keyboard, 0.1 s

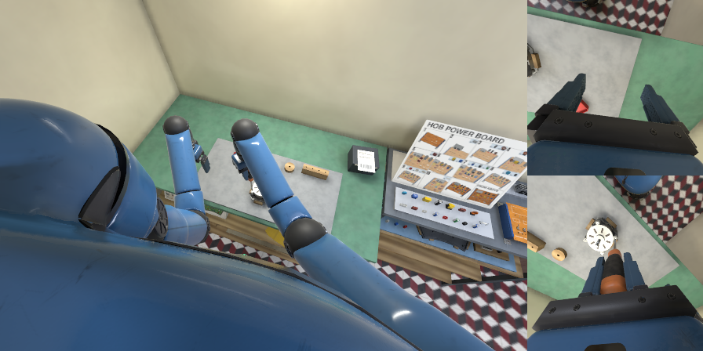R -49 683 397, 1 100 0, -85 1 -53, 30. L -276 747 473, 0 100 0, -94 0 33, 94. Base. Head 25 60. Camera 912, 0 87 49, 100 0 0

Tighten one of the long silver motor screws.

R> a1 q13 x6
